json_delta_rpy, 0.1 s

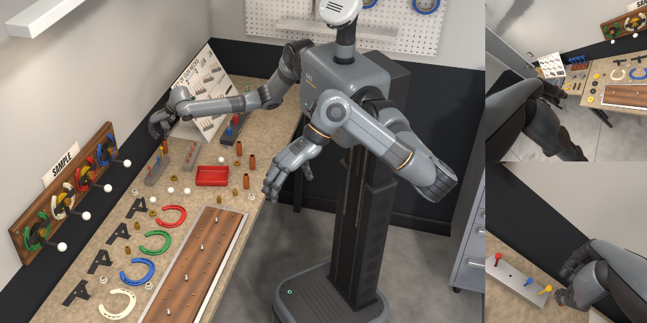R 522 -539 1006, -1 0 -100, 71 -71 -1, 20, tips 17 28 124, 25 65 124, 6 65 124, -13 40 67. L 472 380 1431, 0 0 -100, -100 0 0, 96, tips 17 13 122, 29 -106 123, 6 -107 125, -18 -107 121. Base. Camera 1005 1250 2318, -33 -71 -63, -89 45 -3

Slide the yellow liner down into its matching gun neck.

{"right": {"position": {"x": 0.3, "y": 0.2, "z": -0.5}}}
